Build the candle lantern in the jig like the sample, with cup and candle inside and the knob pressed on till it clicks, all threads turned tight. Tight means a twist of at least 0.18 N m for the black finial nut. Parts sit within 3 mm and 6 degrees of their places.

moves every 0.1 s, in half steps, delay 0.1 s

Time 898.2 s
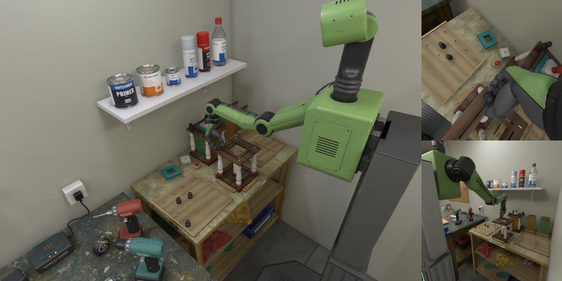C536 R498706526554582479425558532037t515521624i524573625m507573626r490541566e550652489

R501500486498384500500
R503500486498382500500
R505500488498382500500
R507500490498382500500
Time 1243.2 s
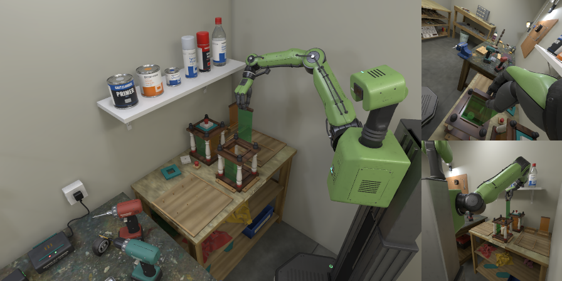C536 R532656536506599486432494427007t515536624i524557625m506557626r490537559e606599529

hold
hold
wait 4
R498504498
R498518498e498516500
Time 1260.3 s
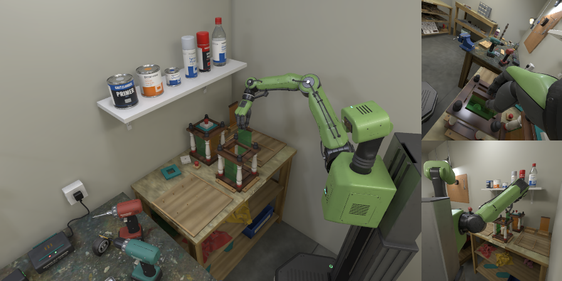C536 R533688536506599486432493427007t515536624i524557625m506557626r490537559e606631530

R502546500e500546500
R502546500e500546500
R502540500e500544500
R500528500e502536498
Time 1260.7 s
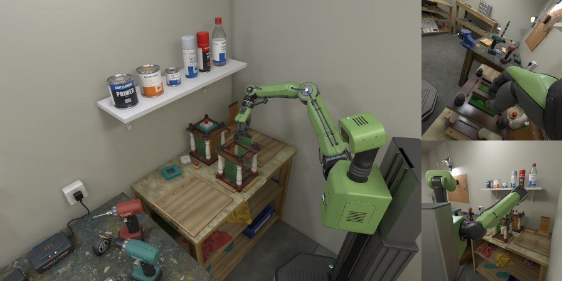C536 R533696536506599486433493427007t515536624i524557625m506557626r490537559e606638530

R500512498e502518498
hold
hold
hold
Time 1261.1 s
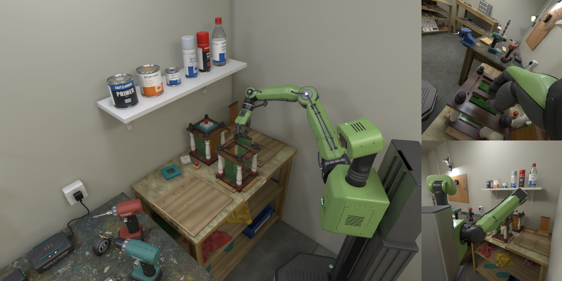C536 R533699536506599486432494427007t515536624i524557625m506557626r490537559e606643529

hold
hold
R500502500
R500514500e500514500
R500530500e500532500
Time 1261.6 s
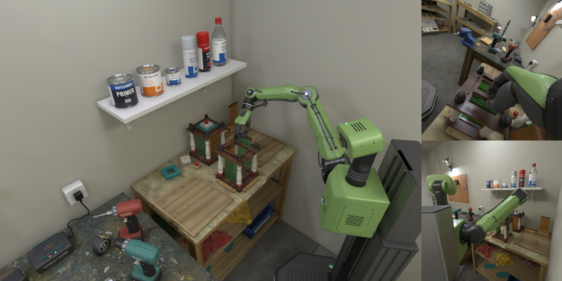C536 R533699536506599486432494427007t515536624i524557625m506557626r490537559e606643529

R502544500e500544500
R500544500e500546500
R500538500e500540500
R500522498e500526500
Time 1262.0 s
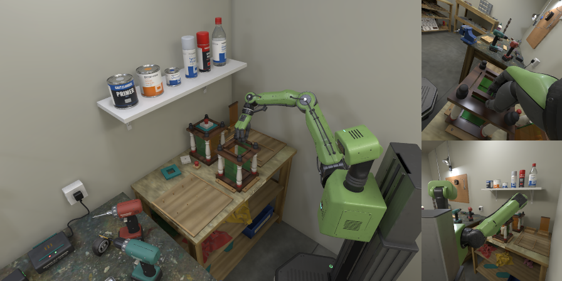C536 R533707536506599486432493427007t515536624i524557625m506557626r490537559e606651529

hold
Rm500492497
R500502500
hold
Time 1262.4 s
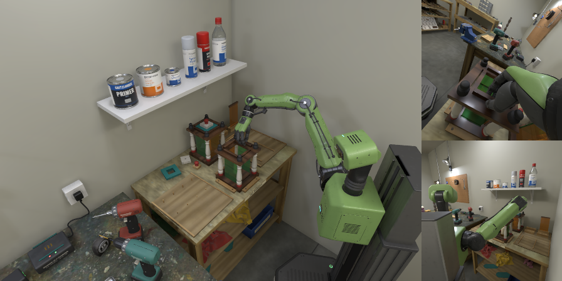C536 R533710536505599486432494427007t515536624i524557625m506557626r490537559e606654529

hold
Rt501511496i499495498m499496498
Rt500499500i500499500m500499500
Rt500499500i500502500m500501500
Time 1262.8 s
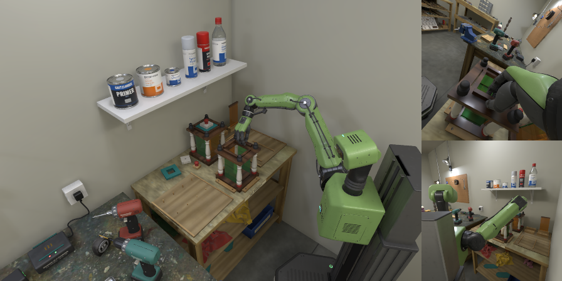C536 R533710536505599486432493427007t515536624i524558625m506557626r490537559e606654529

Rt500498500i500503500m500503500
Rt500497500i500504500m500505500
Rt500494500i500506500m500508500r500501502
Ri500504500m500508500r500501504
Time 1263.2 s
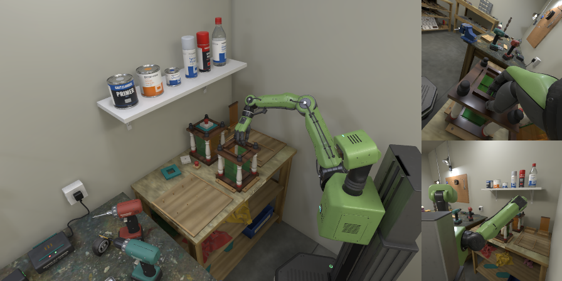C536 R533710536506599486432494427013t515533624i524561625m506561625r490537559e606654529

Rt500493500m500505500r500502506
Rm500501500
Rt500495500m500498500r500502503
Rr500501502
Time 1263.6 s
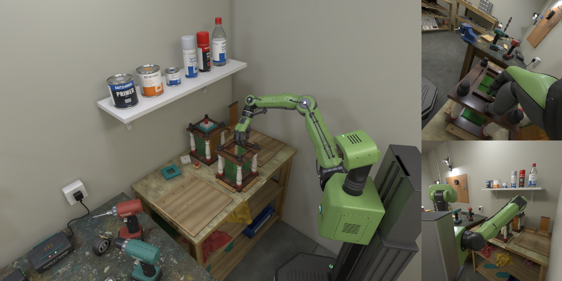C536 R533710536506599486432494427022t515529624i524564625m506567625r490539564e606654529

hold
Rt499498501
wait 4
R500498500t499499501e500496502
R500484500e500482502
